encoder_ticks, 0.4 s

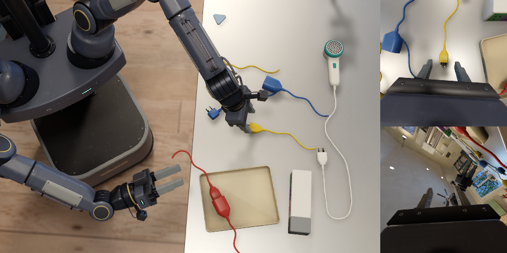R joints -1 75 25 58 75 53 7, 645 171 144, 17 97 16, -74 23 -64, 55. L joints 19 34 6 78 -45 50 55, 580 445 65, 26 29 -92, 75 -66 0, 56. Torso joints 470. Camera 997 73 1401, -34 15 -93, 49 87 -4
2031,2900,2337,2711,2902,2653,2131,55,2269,2433,2114,2936,1532,2617,2674,56,470

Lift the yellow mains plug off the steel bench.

2031,2900,2337,2711,2902,2653,2131,55,2272,2447,2109,2933,1529,2608,2678,56,470
